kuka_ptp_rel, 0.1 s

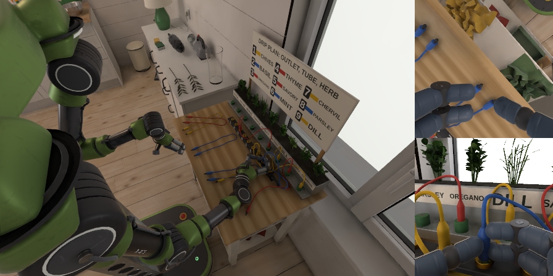R joints -18 2 69 107 -39 -29, 623 17 813, 97 26 -1, 26 -96 11, 2, tips 0 -9 125, 12 10 130, -12 10 130. L joints -7 -40 142 -18 -104 -44, 270 209 842, 44 -21 -87, -53 72 -44, 18, tips 0 18 129, 12 -16 130, -12 -17 131. Torso joints 600. Base. Camera 243 -390 1608, 18 62 -77, 92 -38 -9

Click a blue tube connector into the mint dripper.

R: PTP_REL {A1 -0.04, A2 -0.18, A3 0.31, A4 -0.11, A5 0.07, A6 0.16}
R: GRIP(0.0)
R: SET_thumb({thumb_x 0.0, thumb_y -6.5, thumb_z 4.5})
R: SET_index({index_x 0.0, index_y 6.5, index_z 3.0})
R: SET_middle({middle_x 0.0, middle_y 7.0, middle_z 3.0})
L: PTP_REL {A1 0.78, A2 0.28, A3 -0.28, A4 1.60, A5 0.10, A6 3.58}
L: GRIP(18.0)
